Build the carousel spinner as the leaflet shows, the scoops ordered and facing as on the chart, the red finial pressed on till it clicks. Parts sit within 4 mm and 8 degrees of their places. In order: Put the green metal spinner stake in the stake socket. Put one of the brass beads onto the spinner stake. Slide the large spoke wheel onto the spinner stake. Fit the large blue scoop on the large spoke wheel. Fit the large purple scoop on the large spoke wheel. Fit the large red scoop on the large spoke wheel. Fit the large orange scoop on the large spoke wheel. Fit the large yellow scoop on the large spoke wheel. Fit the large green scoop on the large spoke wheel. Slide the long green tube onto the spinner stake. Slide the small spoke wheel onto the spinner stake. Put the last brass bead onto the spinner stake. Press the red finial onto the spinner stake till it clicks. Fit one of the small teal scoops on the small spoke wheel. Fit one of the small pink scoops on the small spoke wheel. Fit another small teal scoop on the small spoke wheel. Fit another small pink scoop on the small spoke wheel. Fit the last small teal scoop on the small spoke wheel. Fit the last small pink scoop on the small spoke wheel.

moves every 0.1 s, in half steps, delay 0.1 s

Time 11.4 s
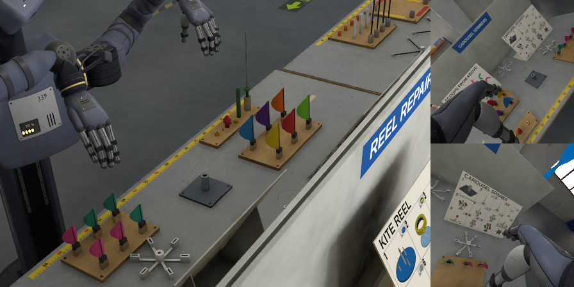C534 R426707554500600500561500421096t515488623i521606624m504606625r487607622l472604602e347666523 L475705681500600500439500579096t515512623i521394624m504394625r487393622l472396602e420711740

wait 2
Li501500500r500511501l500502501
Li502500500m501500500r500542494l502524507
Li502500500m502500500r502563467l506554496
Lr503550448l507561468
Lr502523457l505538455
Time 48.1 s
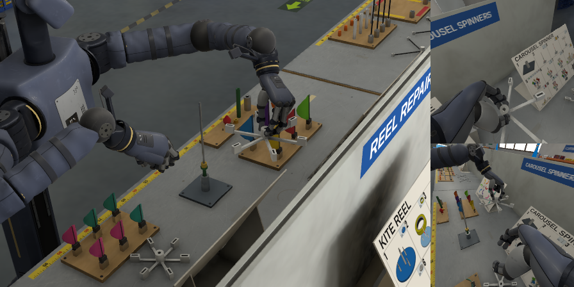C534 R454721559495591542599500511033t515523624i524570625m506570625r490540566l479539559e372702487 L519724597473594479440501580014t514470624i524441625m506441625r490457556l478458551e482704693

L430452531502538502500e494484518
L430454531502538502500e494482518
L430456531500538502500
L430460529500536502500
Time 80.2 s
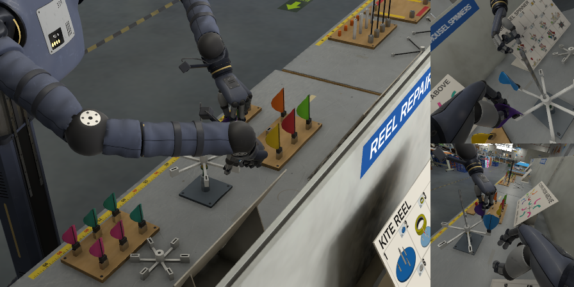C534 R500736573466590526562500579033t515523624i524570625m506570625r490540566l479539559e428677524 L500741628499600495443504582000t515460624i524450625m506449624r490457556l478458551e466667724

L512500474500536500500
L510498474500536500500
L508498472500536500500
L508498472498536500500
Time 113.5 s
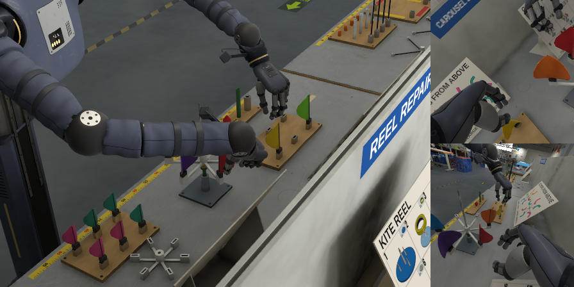C534 R500736573466590526562500579033t515523624i524570625m506570625r490540566l479539559e428677524 L527742644499600499431500572016t515469625i523437626m506437626r490460566l479461559e464673724

L524544532502470498500
L518540522502478500500
L510530512502486500500
L504520506
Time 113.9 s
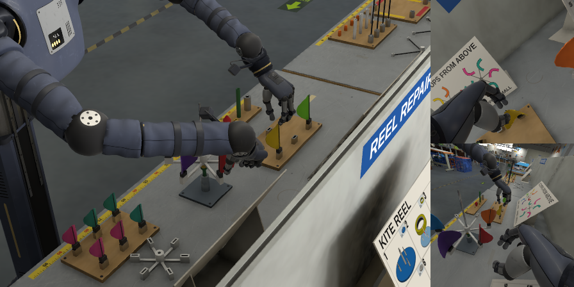C534 R500736573466590526562500579033t515523624i524570625m506570625r490540566l479539559e428677524 L532751651499600500418500557016t515469625i523437626m506437626r490460566l479461559e463677723

L500510502500498498500
L500502500500498500500
hold
hold
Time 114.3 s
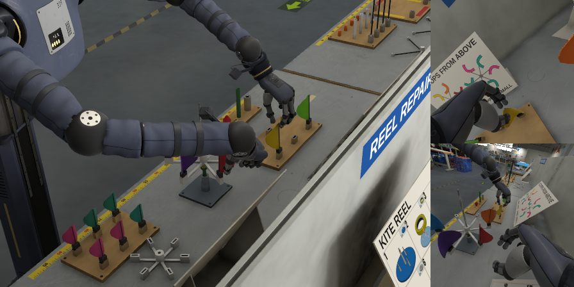C534 R500736573466590526562500579033t515523624i524570625m506570625r490540566l479539559e428677524 L533753651500600500417500555016t515469625i523437626m506437626r490460566l479461559e463678722

L500510500
L500522500
L502536498
L502544498e504514484
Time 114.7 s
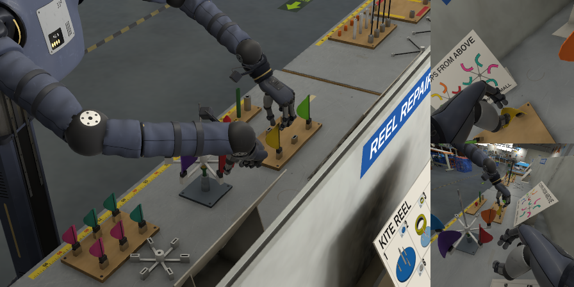C534 R500736573466590526562500579033t515523624i524570625m506570625r490540566l479539559e428677524 L533756651499600500417500555016t515469625i523437626m506437626r490460566l479461559e463679721

L500536500
L500520500500498498500
hold
hold
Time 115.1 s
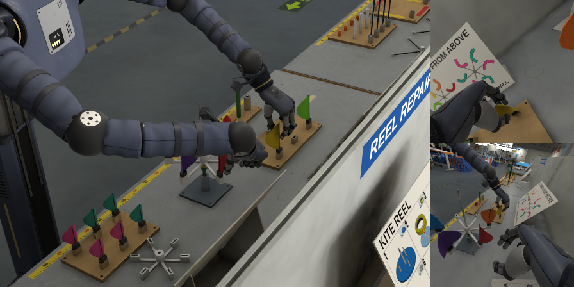C534 R500736573466590526562500579033t515523624i524570625m506570625r490540566l479539559e428677524 L533763651500600500416500554016t515469625i523437626m506437626r490460566l479461559e463682718

hold
L500500500t500495500i500505500m500505500
Lt500494500i500506500m500506500
Li500506500m500506500
Lt500495500i500507500m500506500
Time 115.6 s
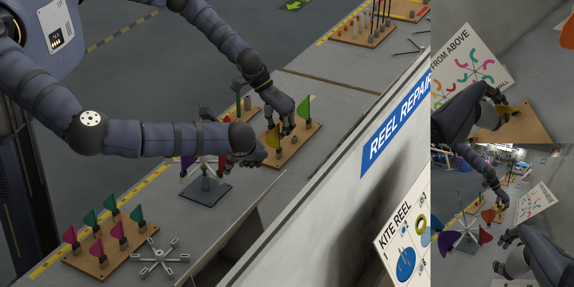C534 R500736573466590526562500579033t515523624i524570625m506570625r490540566l479539559e428677524 L533763651500600500416500554009t515465625i523441626m506441626r490460566l479461559e463682718

Lt500495500i500506500m500506500
Lt500495500i500505499m500505499
Lt500499499m500501499
Lt500495497i499504498m500502498r500500498
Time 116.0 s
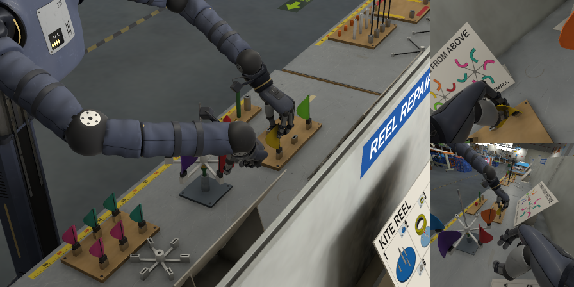C534 R500736573466590526562500579033t515523624i524570625m506570625r490540566l479539559e428677524 L533763651500600500416500554000t515461625i524447626m506447626r490460566l479461559e463682718

Lt501490496i499506498m499504498r500500497l500500497
Lt501489496m499505498
Lr500500497l501500497
Li498506498r500500497l501499498
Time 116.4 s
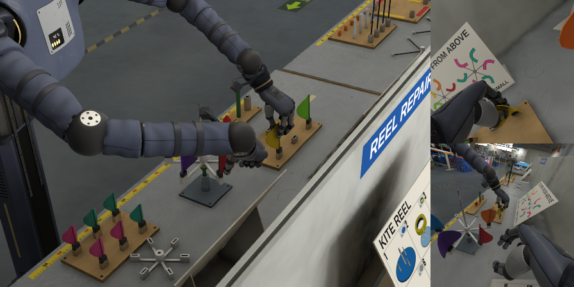C534 R500736573466590526562500579033t515523624i524570625m506570625r490540566l479539559e428677524 L533763651500600500416500554000t515459624i524448626m506448625r490460564l479461557e463682718

Lr500500497l501499498
L500494500t502486495i497508497m500506497r500500497l500500498
L500486500t502485494i498509496m500507496r500500497l500500498
L500468500t502484494i498509496l500500498
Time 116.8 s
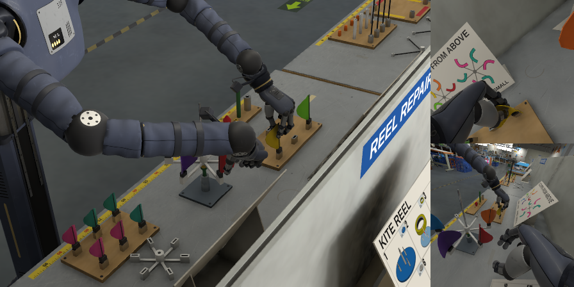C534 R500736573466590526562500579033t515523624i524570625m506570625r490540566l479539559e428677524 L533763651500600500416500554000t515459624i524448626m506448625r491460560l479460554e463682718

L496452500r500499498l500499498
L490436496
L480426492
L470424490498500500500r499499499l500499499
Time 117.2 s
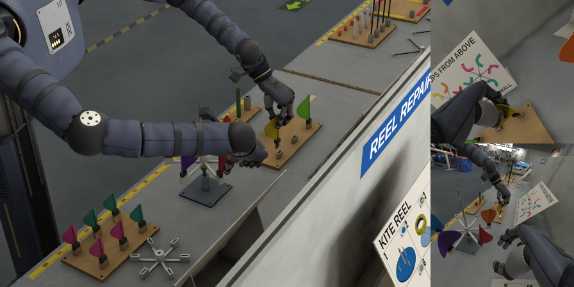C534 R500736573466590526562500579033t515523624i524570625m506570625r490540566l479539559e428677524 L532753650500600500416500554000t515459624i524449625m506448625r491459558l479460552e463679722

L458430484498500498500
L446440481
L434446475r500499499
L426456473500500500500e490484518
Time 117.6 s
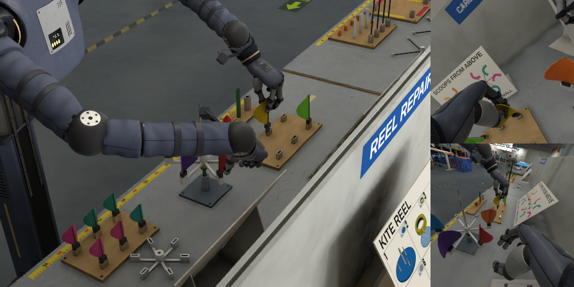C534 R500736573466590526562500579033t515523624i524570625m506570625r490540566l479539559e428677524 L523738647502600499416502554000t515459624i524449625m506448625r490459557l478459551e460673728

L422466471e490488516
L418474469498500498500e492498508
L412484467
L420498469
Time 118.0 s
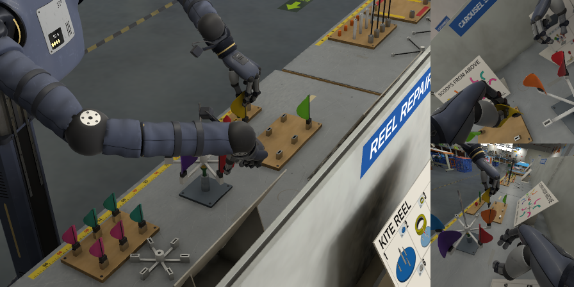C534 R500736573466590526562500579033t515523624i524570625m506570625r490540566l479539559e428677524 L507730641503600498416504554000t515459624i524449625m506448625r490458556l478459551e458671731

L438510475498498500500
L458520482
L478520492500500500500
L490516498
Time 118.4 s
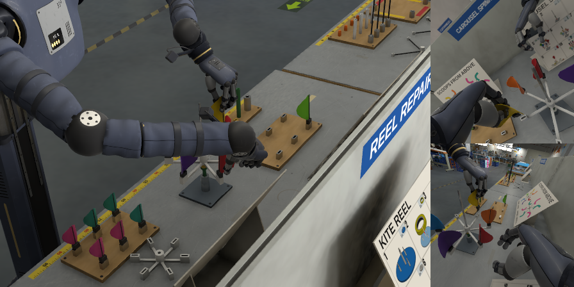C534 R500736573466590526562500579033t515523624i524570625m506570625r490540566l479539559e428678524 L493731636504600497415505553000t515459624i524449625m506448625r490458556l478459551e457675731

hold
hold
hold
L502500498
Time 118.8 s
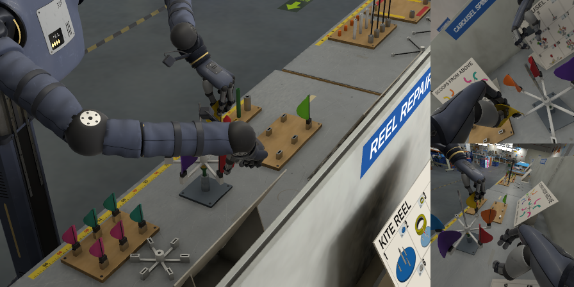C534 R500736573466590526562500579033t515523624i524570625m506570625r490540566l479539559e428678524 L491733636504600497416504553000t515459624i524449625m506448625r490458556l478459551e457677730

L502502498500496500500
L502506500500494500500
L504508500502492500500
L504510500
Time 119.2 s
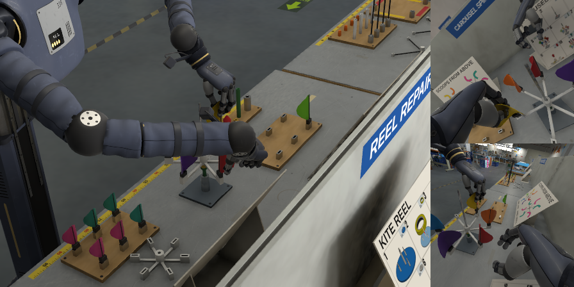C534 R500736573466590526562500579033t515523624i524570625m506570625r490540566l479539559e428678524 L492734636504600498414504551000t515459624i524449625m506448625r490458556l478459551e457677730

L502510498500496500500
L500512498
L498516500
L498520502
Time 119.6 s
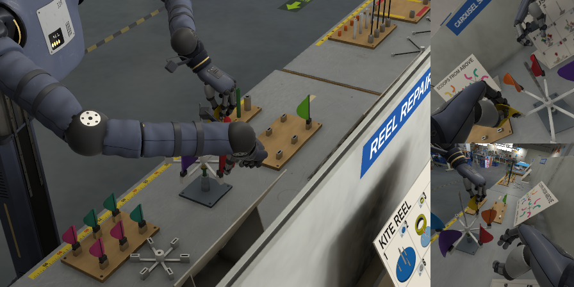C534 R500736573466590526562500579033t515523624i524570625m506570625r490540566l479539559e428678524 L492737635504600498413504548000t515459624i524449625m506448625r490458556l478459551e457679728

L500520500
L500516500
L500512500
hold
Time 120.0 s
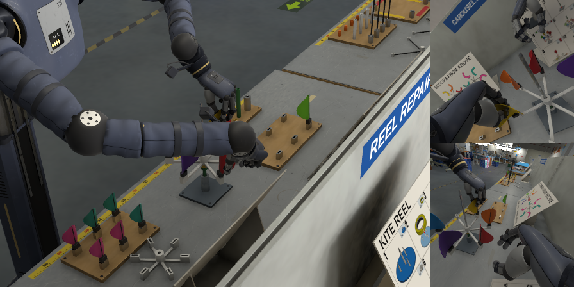C534 R500736573466590526562500579033t515523624i524570625m506570625r490540566l479539559e428678524 L492740636504600498413504548000t515459624i524449625m506448625r490458556l478459551e456681728

L498502500
hold
hold
hold
L506500496500508500500
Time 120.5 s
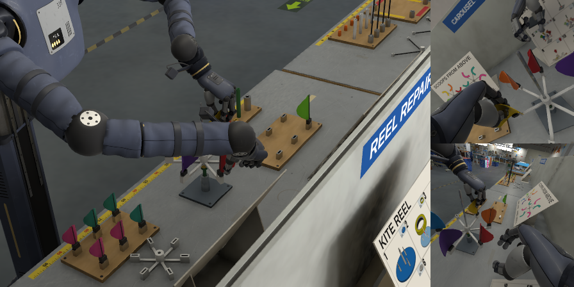C534 R500736573466590526562500579033t515523624i524570625m506570625r490540566l479539559e428678524 L492741636504600498413504548000t515459624i524449625m506448625r490458556l478459551e456681728

L510500492500516500500
L516500488500526502500
L520500484500532502500
L522498482500534500500e518478494
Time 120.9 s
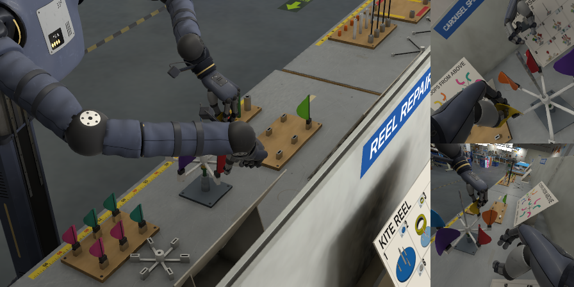C534 R500736573466590526562500579033t515523624i524570625m506570625r490540566l479539559e428678524 L495741634503600498421503561000t515459624i524449625m506448625r490458556l478459551e457680728

L520498480500536500500e520478490
L520498478498536500500e520480488
L518498476498534500500
L516498476500534500500
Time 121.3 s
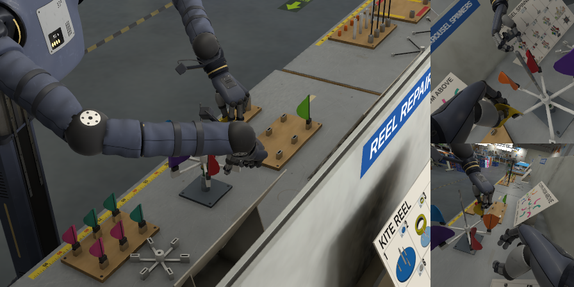C534 R500736573466590526562500579033t515523624i524570625m506570625r490540566l479539559e428677524 L499741629502600497439503579000t515459624i524449625m506448625r490458556l478459551e461675726

L514500476500536500500
L512500474498536500500i497509496r500499499
L510498474500536498500
L510498474500536498500
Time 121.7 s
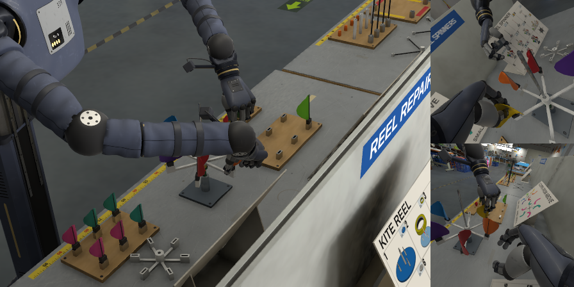C534 R500736573466590526562500579033t515523624i524570625m506570625r490540566l479539559e428677524 L502741623501600497462504592000t515459624i524449625m506448625r490457556l478459551e466672721

L508498472500534500500
L504500472500534500500
L504500472500534500500
L502500478500528500500
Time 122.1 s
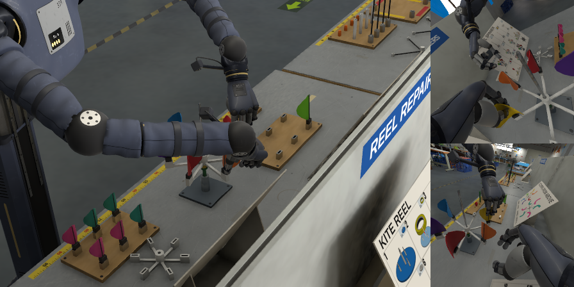C534 R500736573466590526562500579033t515523624i524570625m506570625r490540566l479539559e428677524 L503741617501600497487503599000t515459624i524449625m506448625r490457556l478459551e471672714

L500498484498522500500
Le506498490
L500500498500504500500
hold
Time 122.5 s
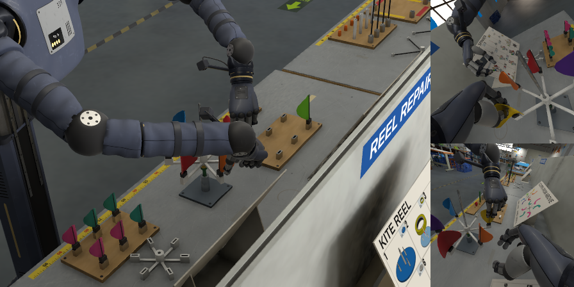C534 R500736573466590526562500579033t515523624i524570625m506570625r490540566l479539559e428677524 L503741614500600496500504600000t515459624i524449625m506448625r490457556l478459551e473673709

hold
Lt502488496i498507498m500505498
Lt501496499i499502499m500502499
L500498500t500501500i500499500m500499500
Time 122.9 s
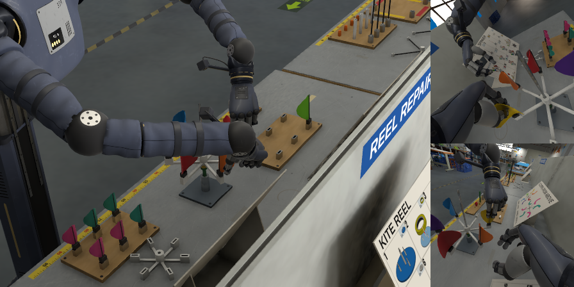C534 R500736573466590526562500579033t515523624i524570625m506570625r490540566l479539559e428677524 L503741614500600496501504600000t515459624i524449626m507448625r490457556l478459551e473672709

Lt500502500i500498500m500498500
Lt500503500i500497500m500497500
Lt500504500i500495500m500496500
Lt500509500i500490500m500490500r500502504l500500503
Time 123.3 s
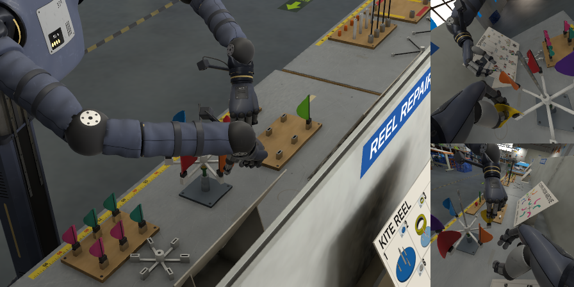C534 R500736573466590526562500579033t515523624i524570625m506570625r490540566l479539559e428677524 L503741614500600496501504600001t515462624i524446626m507445625r490457556l478459551e473672709

Lt500507500r500501504l500501503
Lr500502507l501502506
Lt500502500l500501504
L498498500r500500504l500500503
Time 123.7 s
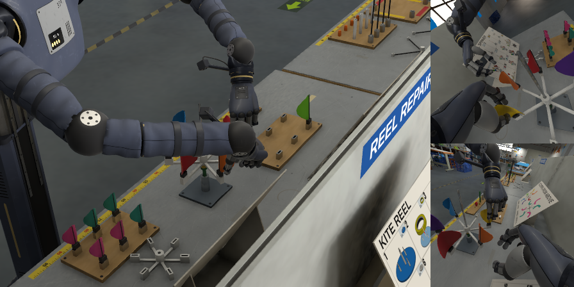C534 R500736573466590526562500579033t515523624i524570625m506570625r490540566l479539559e428677524 L503741614500600496501504600018t515469624i524437626m507436625r490459562l479460556e473672709

L498494500r500500502l500500502
L500484502t500499500i500502500r500500503l501501503
L500470502t500495499i500504499m500502499r500500501l501501501
L502456504500498500500t500499500i500501500m500502500r500500501l500500501
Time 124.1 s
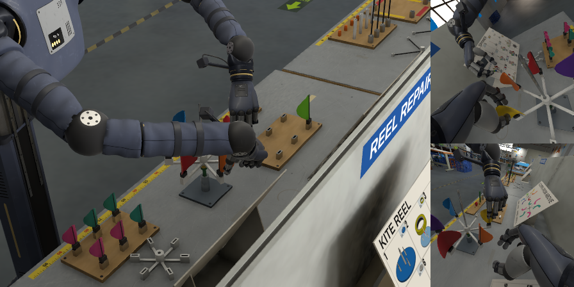C534 R500736573466590526562500579033t515523624i524570625m506570625r490540566l479539559e428677524 L503738614500600496501504600018t515469624i524438626m507436625r490460565l479461559e473672709

L506448512500494500500
L514444524500490500500
L531458546502484500500
L545476564502478502500
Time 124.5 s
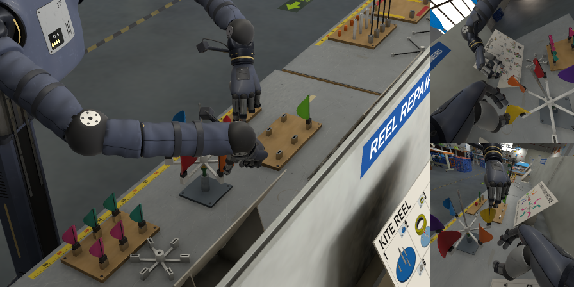C534 R500736573466590526562500579033t515523624i524570625m506570625r490540566l479539559e428677524 L506727618501600496495504600015t515468624i524438626m507438625r490459566l478461560e472667713

L553494575500472502500e480484538
L557508581500470502500e478486538
L557514579502472500500
L555518575502474500500
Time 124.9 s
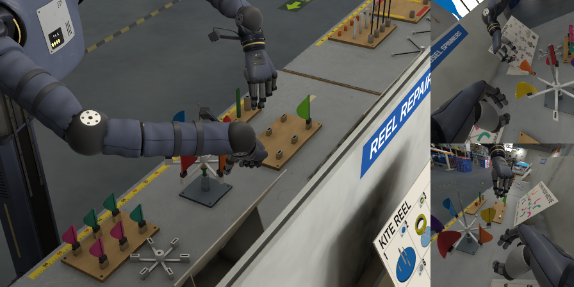C534 R500736573466590526562500579033t515523624i524570625m506570625r490540566l479539559e428677524 L517727635500600497475503597015t515468624i524438626m507438625r490459566l478461560e468663722

L555522575502474500500
L557526579502472500500
L559526581500470500500
L557528581500470500500
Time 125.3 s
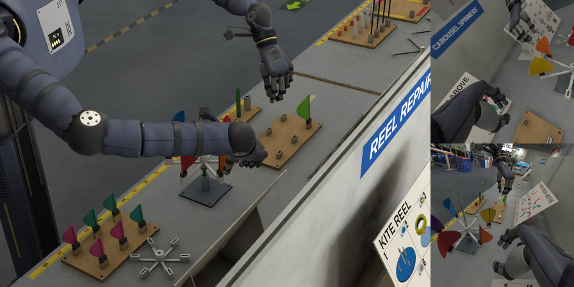C534 R500736573466590526562500579033t515523624i524570625m506570625r490540566l479539559e428677524 L530732651500600498455502589016t515468624i524438626m507438625r490459566l478461560e465664726

L557530581502470500500e496502504
L557532581502470500500e500506498
L559532581502470500500e504510492
L557536579502470500500
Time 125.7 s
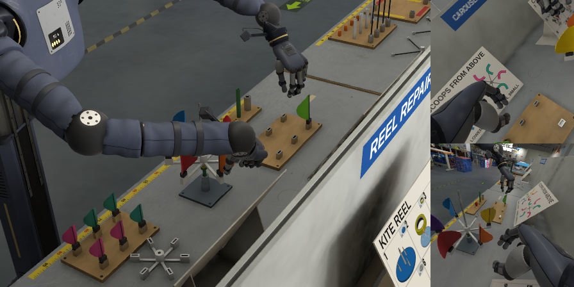C534 R500735573466590526562500579033t515523624i524570625m506570625r490540566l479539559e428677524 L543738669500600498436501577016t515468624i524438626m507438625r490459566l478461560e464666727

L555538575502472500500
L551538569502474500500
L545542562502476498500
L537542550502480498500
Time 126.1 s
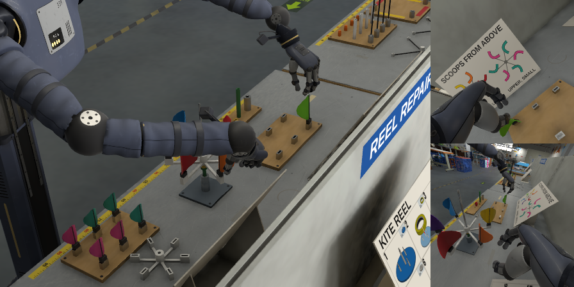C534 R500736573466590526562500579033t515523624i524570625m506570625r490540566l479539559e428677524 L554746685499600499422500563016t515468624i524438626m507438625r490459566l478461560e466670723

L522534532502486500500
L510522514502492500500
L502510504
hold
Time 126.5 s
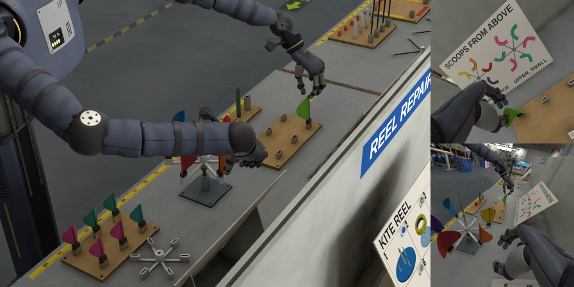C534 R500736573466590526562500579033t515523624i524570625m506570625r490540566l479539559e428677524 L559753691499600500417500555016t515468624i524438626m507438625r490459566l478461560e468675717

L500500500
hold
hold
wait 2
L500510498
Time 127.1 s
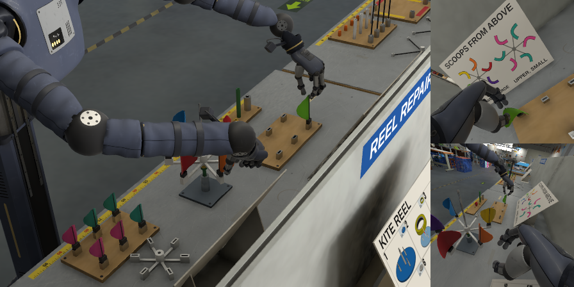C534 R500736573466590526562500579033t515523624i524570625m506570625r490540566l479539559e428677524 L559753691500600500417500555016t515468624i524438626m507438625r490459566l478461560e468675717

L502524498
L502536498
L502540498
L500534498
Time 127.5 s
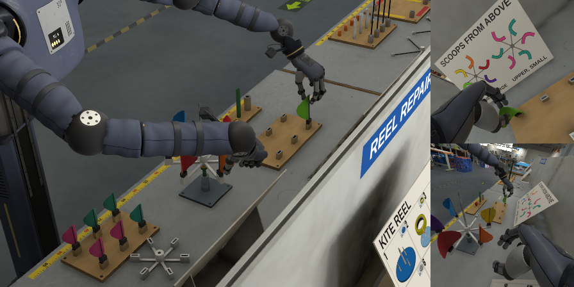C534 R500736573466590526562500579033t515523624i524570625m506570625r490540566l479539559e428677524 L559759690500600500417500555016t515468624i524438626m507438625r490459566l478461560e468678713

L500520500
L500508500
hold
hold
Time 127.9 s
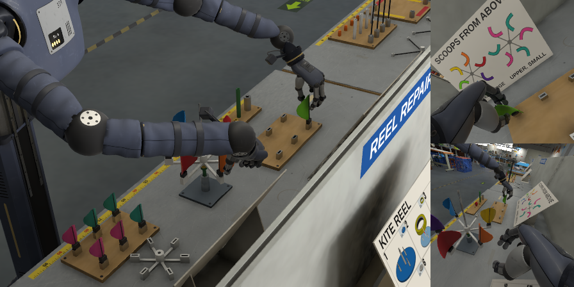C534 R500736573466590526562500579033t515523624i524570625m506570625r490540566l479539559e428677524 L559763690500600500417500555016t515468624i524438626m507438625r490459566l478461560e469681708

Lt500497501i500505500m500504500
Li500506500m500505500
Lt500496500i500507500m500505500
Lt500494500i500507500m500505500
Lt500494500i500506500m500505500
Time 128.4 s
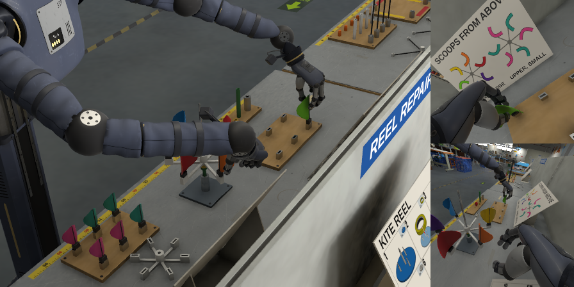C534 R500736573466590526562500579033t515523624i524570625m506570625r490540566l479539559e428677524 L559763690500600500417500555008t515466625i524444626m507443625r490459566l478461560e469681708

Lt500495500m500505500
Li499503499m500501500
Lt500495498i499505498m499501499r500500499l500500499
Lt501490496i498506497m499503497r500500497l500500497
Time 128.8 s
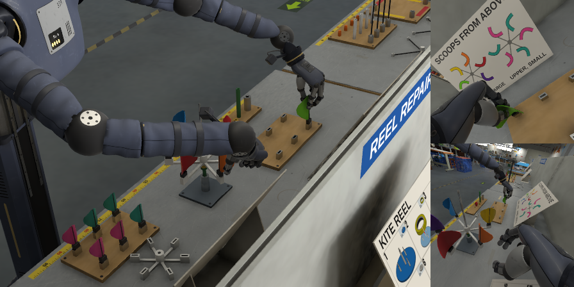C534 R500736573466590526562500579033t515523624i524570625m506570625r490540566l479539559e428677524 L559763690500600500417500555000t515461625i524448626m507447626r490459566l478461560e469681708

Lt501488495i498507497m499504497l501500497
Lt501491497i498506498m500503499r500500497
Lr500500497l501499498
Lm500503499l501499498
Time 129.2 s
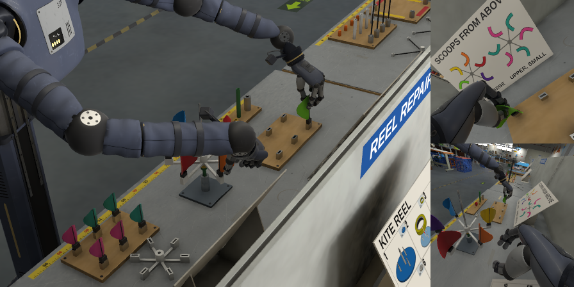C534 R500736573466590526562500579033t515523624i524570625m506570625r490540566l479539559e428677524 L559763690500600500417500555000t515459624i524448626m506448624r490460563l479461557e469681708

Lt501491497r500500497l500500498
L500498500i499507497r500500497l500500498
Ll500500498
Lr499499497l500499498
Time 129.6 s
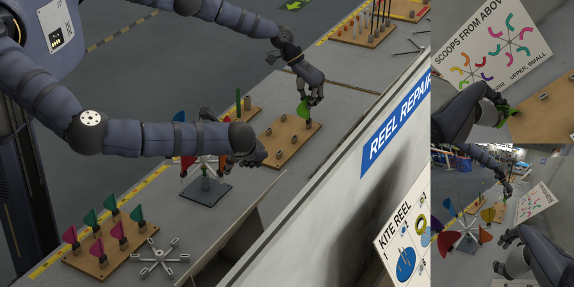C534 R500736573466590526562500579033t515523624i524570625m506570625r490540566l479539559e428677524 L559763690500600500417500555000t515460624i524449626m506448625r491460559l479460554e469681708

Lt501490496l500499498
Li497506498
L500494500t502486495i497508497m500505498r500498499l500499499
L500486500t502485494i497509496m500505497
